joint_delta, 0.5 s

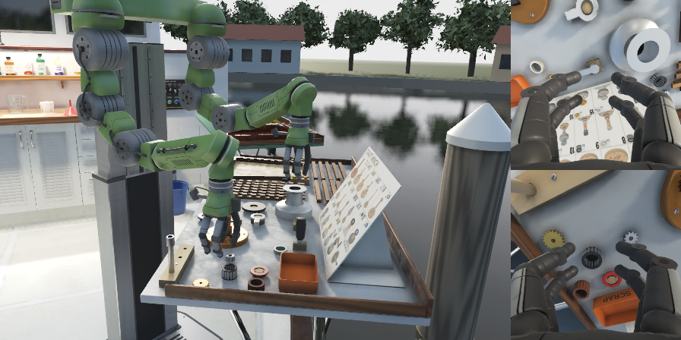R joints -8 -8 53 59 133 131 35, 502 -136 78, 0 0 -100, -27 96 0, 52, tips 18 -34 146, 18 34 146, -18 34 146, -18 -34 146. L joints 4 -20 76 62 106 163 28, 468 226 190, 0 0 -100, -28 96 0, 38, tips 18 27 147, 18 -27 147, -18 -27 146, -18 27 146. Torso joints 847. Base. Camera 1178 -772 549, -64 72 -28, 74 67 2

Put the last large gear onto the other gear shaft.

R542534430554480527882501t500500500i500501500m500500500r500500500 L500500500500500500500501t500500499i500499500m500500500r500500500 B500500500
